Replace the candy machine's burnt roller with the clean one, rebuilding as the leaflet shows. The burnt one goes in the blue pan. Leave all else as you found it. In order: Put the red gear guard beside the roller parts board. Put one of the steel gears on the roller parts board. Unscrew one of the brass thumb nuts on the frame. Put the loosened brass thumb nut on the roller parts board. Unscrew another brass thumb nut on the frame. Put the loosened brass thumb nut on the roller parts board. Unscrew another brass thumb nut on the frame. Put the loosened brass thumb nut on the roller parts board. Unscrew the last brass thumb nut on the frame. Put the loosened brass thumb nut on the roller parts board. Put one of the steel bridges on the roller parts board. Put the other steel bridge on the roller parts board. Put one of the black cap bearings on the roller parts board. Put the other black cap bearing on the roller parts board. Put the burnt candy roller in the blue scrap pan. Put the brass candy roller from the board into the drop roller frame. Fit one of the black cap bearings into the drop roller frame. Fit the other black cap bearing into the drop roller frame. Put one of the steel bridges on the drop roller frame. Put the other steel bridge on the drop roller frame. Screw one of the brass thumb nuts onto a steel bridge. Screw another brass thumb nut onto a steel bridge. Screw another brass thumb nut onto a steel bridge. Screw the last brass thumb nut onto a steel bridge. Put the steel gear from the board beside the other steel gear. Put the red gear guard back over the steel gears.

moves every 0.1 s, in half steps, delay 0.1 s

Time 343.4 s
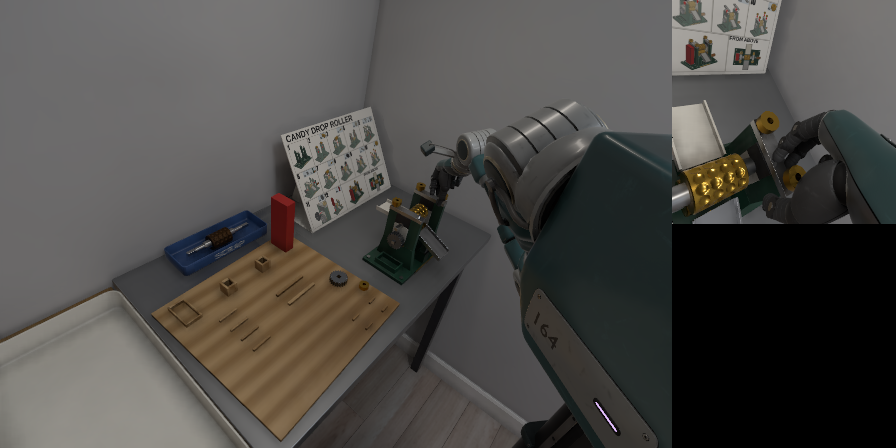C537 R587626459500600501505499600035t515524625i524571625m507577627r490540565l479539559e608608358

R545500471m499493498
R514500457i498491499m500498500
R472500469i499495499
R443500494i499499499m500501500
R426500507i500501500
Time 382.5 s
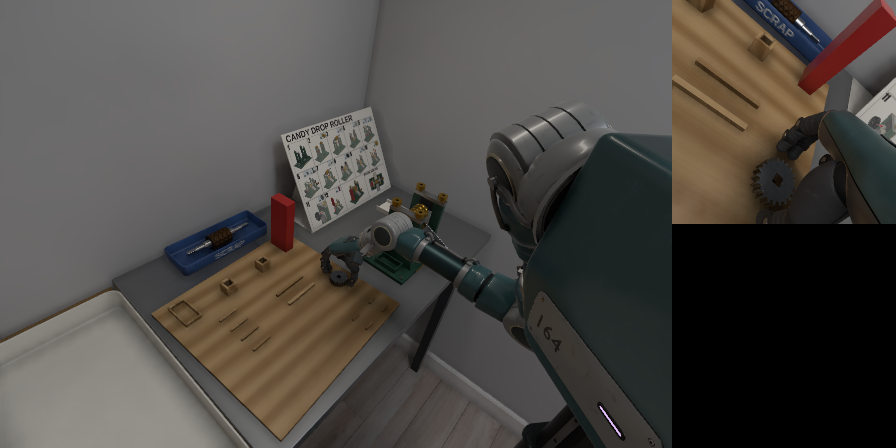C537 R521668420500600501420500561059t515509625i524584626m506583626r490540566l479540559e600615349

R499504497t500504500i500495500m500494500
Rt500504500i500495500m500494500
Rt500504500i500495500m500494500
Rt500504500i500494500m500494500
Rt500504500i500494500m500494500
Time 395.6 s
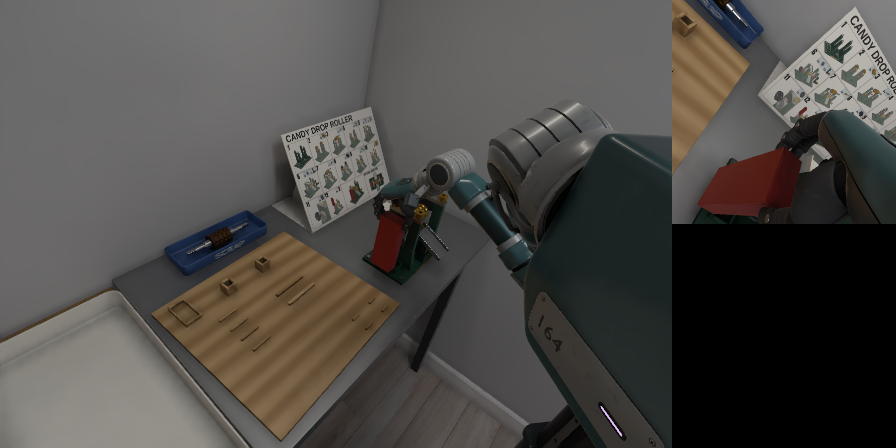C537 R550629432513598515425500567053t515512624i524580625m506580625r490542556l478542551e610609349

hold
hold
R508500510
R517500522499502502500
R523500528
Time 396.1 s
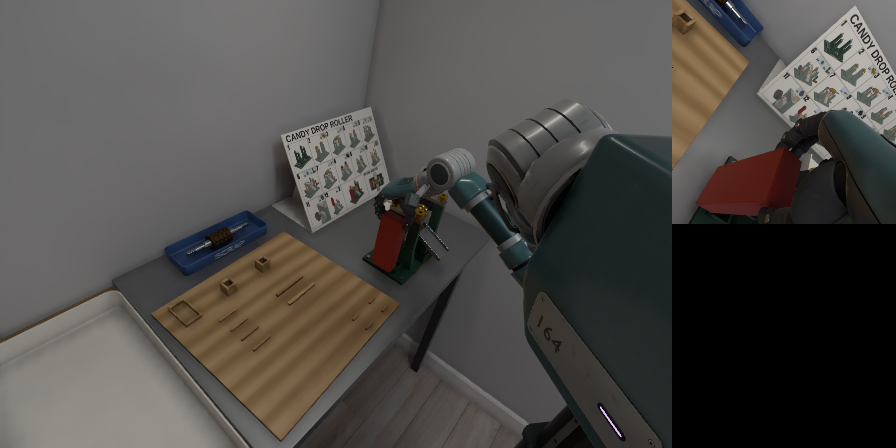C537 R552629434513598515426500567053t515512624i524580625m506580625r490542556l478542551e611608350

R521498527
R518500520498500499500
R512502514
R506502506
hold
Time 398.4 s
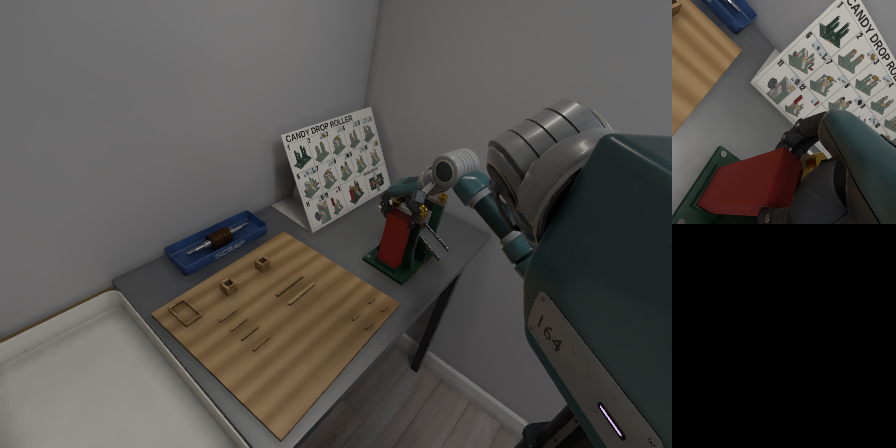C537 R555632439513598514426501567053t515512624i524580625m506580625r490542556l478542551e612607352

R499514497
R497510498
R498506496
hold
hold
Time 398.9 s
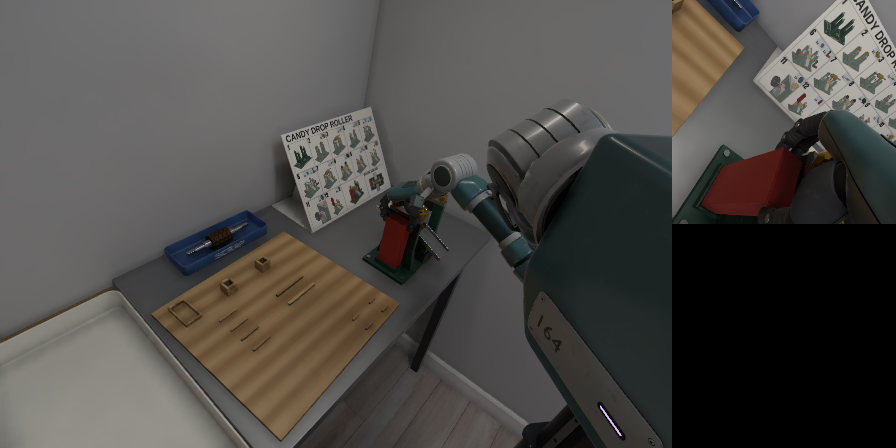C537 R555635439513598514426501567053t514512624i524580625m506580625r490542556l478542551e611608351

hold
R498498499t502519497i499490499m500491498
Rt500501500i500499500m500499500
R498496499t500499500i500501500m500501500
Rt500499500i500502500m500502500
Rt500499500i500502500m500502500
R499496497t500499500i500503500m500503500
R498482496t500493500i500508500m500508500r500500503l501498502
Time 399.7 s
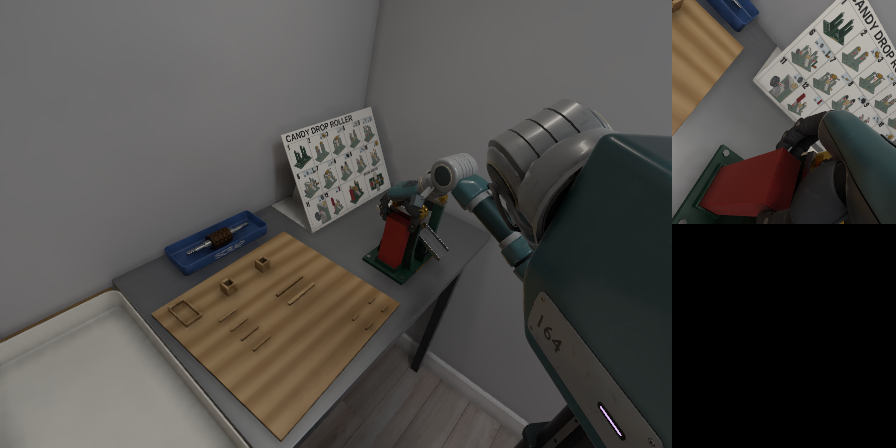C537 R556634439513598514426501567059t515509624i524582626m506583625r490542556l478542551e612608351

R498466496t500489500i500512500m500513500r500499504l501497503
R498444496t500487500i500514500m500515500r500497504l500498505
R494428494i500508500m500508500r500499505l500499504
R477424484t501497500r500500504
R459432471r500501503l501500502
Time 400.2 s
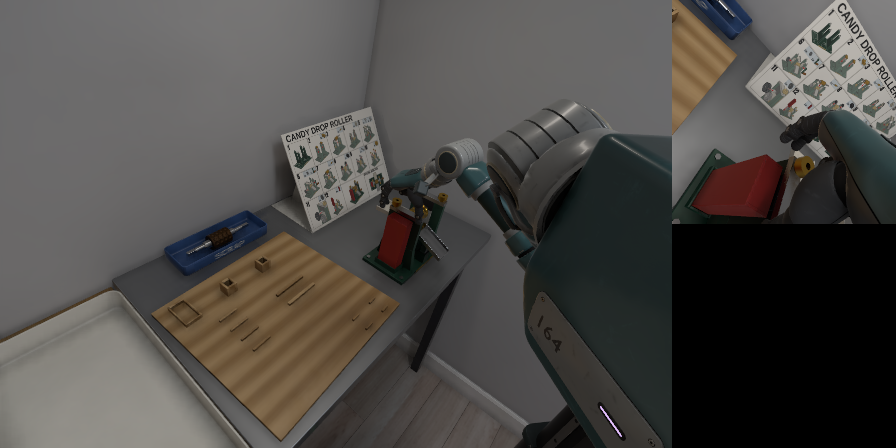C537 R555624438513598514426500567089t514495624i524598626m506599625r490540561l478539556e614605355

R436450455r500500502l501500502e473508533
R420464443r500500502e461518530
R413472439l500500501
R420476443
R438480456
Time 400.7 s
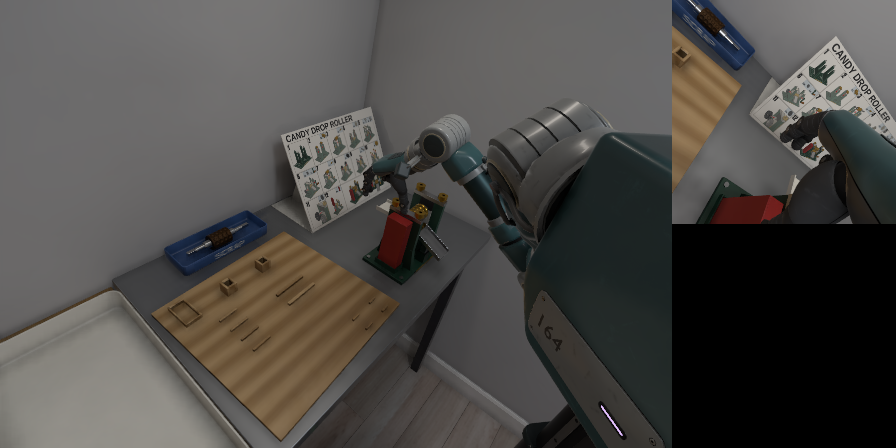C537 R539612428513598514426500567089t515495625i524598626m506599625r490540565l479539559e607607363

R457486467
R476492481
hold
hold
hold
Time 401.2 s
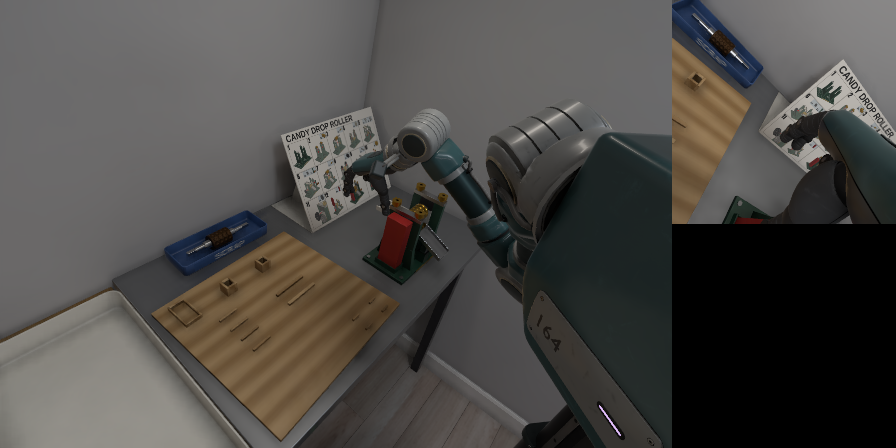C537 R530609421513598514426500567089t515495625i524598626m506599625r490541566l479539559e601609368

R499500497
hold
hold
hold
hold
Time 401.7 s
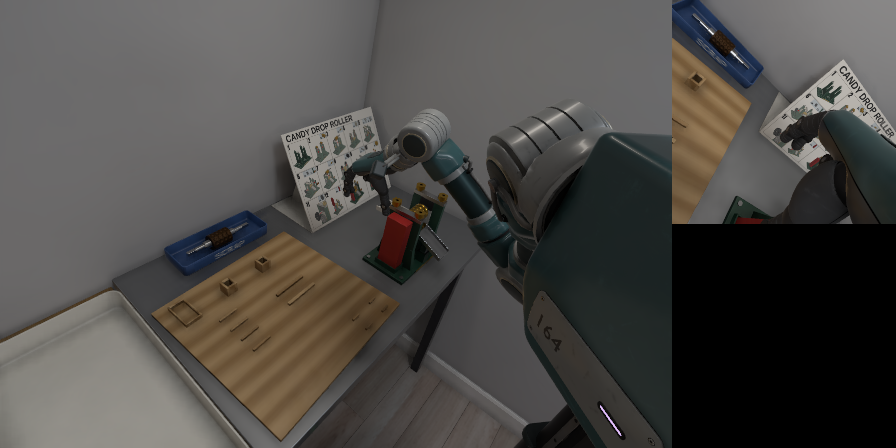C537 R530609421513598514426500567089t515495625i524598626m506599625r490541566l479539559e602609368

hold
hold
hold
hold
hold
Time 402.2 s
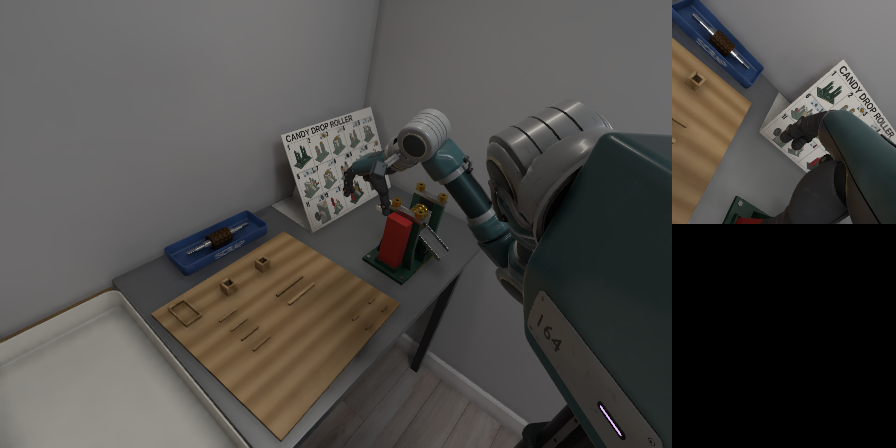C537 R530609421513598514426500567089t515495625i524598626m506599625r490541566l479539559e602609368

done
